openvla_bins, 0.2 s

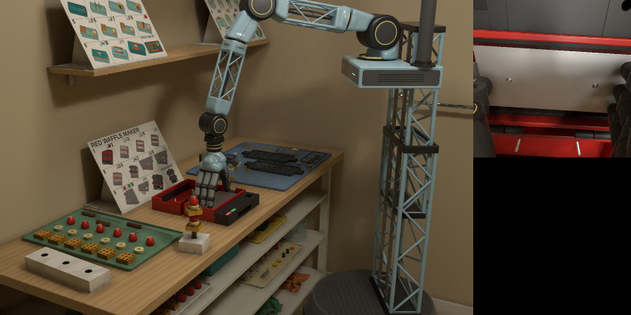R -80 139 2138, 2 95 31, -48 28 -83, 152, tips 0 -88 178, 30 90 178, 0 89 179, -30 89 179. Camera 825, 0 -96 -29

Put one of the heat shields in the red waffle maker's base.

128 130 128 128 128 128 255 128 127 127 128 128 128 128 128 127 128 128 128
